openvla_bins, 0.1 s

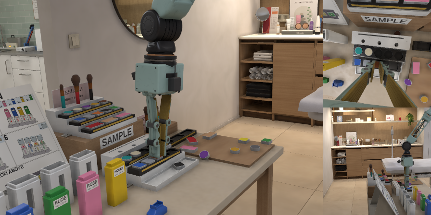R -11 115 1111, -3 98 17, 60 -12 79, 16. Camera 455, -5 -97 -25

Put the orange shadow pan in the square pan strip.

126 120 123 128 128 128 23
